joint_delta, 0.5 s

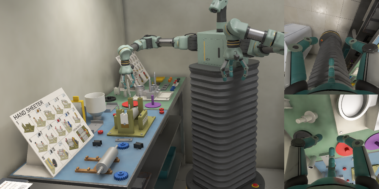R joints 93 71 -98 95 -122 102 87, 454 -469 101, 0 0 -100, 9 100 0, 41, tips 0 -36 146, 21 12 147, -21 13 146. L joints 111 72 -85 123 -121 137 -7, 347 357 270, -1 0 -100, 98 -18 -1, 82, tips 0 49 147, 42 -24 147, -42 -25 147. Torso joints 388. Base. Camera 1600 1390 669, -54 -79 -28, -81 58 -7

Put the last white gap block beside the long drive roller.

R542518506454486563504499t500500500i500500500m499500500 L500500500500500500500501t500500500i500500500m500500500 B500500500
